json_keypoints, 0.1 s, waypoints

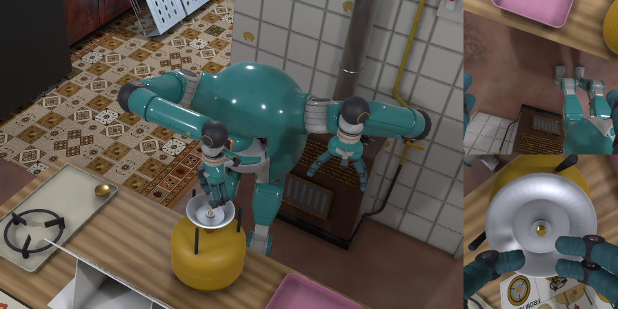R 487 -13 317, 1 1 -100, 72 70 2, 26, tips 0 -22 129, 12 21 131, -12 20 131. L 394 319 417, 0 0 -100, 0 -100 0, 126, tips 0 75 145, 12 -74 147, -12 -74 147. Base. Camera 1617 259 1524, -73 -15 -66, -25 96 7
{"right": {"points": [485.2, -14.6, 437.0, 470.2, -29.3, 316.6, 503.0, 2.6, 317.4], "thumb": [0.0, -22.3, 129.1], "index": [11.5, 20.6, 131.1], "middle": [-11.5, 20.4, 130.5]}, "left": {"points": [393.7, 318.6, 537.4, 394.3, 245.5, 417.4, 394.2, 391.6, 417.3], "thumb": [0.0, 75.1, 145.4], "index": [11.5, -74.1, 146.5], "middle": [-11.5, -74.1, 146.5]}, "base": [0.0, 0.0, 0.000]}

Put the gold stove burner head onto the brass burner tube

{"right": {"points": [485.7, -14.1, 439.9, 464.4, -34.7, 319.6, 508.8, 8.6, 320.3], "thumb": [0.0, -33.6, 140.2], "index": [11.5, 33.6, 141.1], "middle": [-11.5, 33.4, 141.5]}, "left": {"points": [394.0, 318.1, 537.4, 394.1, 245.1, 417.4, 394.1, 391.2, 417.4]}, "base": [-0.1, -0.3, 0.000]}
